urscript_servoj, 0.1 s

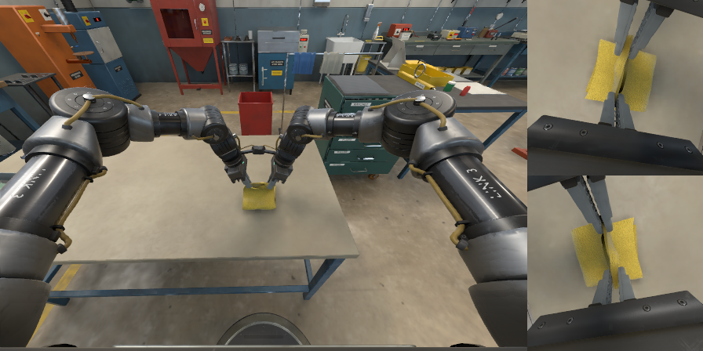R joints 98 10 -113 77 -52 18 74, 597 -26 889, 1 32 -95, 100 -1 0, 12. L joints 99 14 -115 79 -50 20 71, 598 60 890, 0 -33 -95, -100 1 0, 4. Torso joints 704. Base. Head 0 45. Camera 132 0 1403, 71 0 -71, 0 -100 0
servoj([1.7069, 0.1664, -1.9773, 1.3423, -0.9014, 0.3197, 1.2855]) # right
rq_move(226) # right
servoj([1.7264, 0.2374, -2.0137, 1.3865, -0.8746, 0.3433, 1.2363]) # left
rq_move(245) # left
set_torso([0.704])
set_base([0.000, 0.000, 0.0000])
set_head([-0.0007, 0.7850])

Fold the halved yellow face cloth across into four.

servoj([1.6951, 0.1534, -1.9867, 1.3010, -0.8955, 0.3292, 1.2644]) # right
rq_move(241) # right
servoj([1.7140, 0.2262, -2.0222, 1.3492, -0.8690, 0.3521, 1.2174]) # left
rq_move(255) # left
set_base([0.000, 0.000, 0.0002])
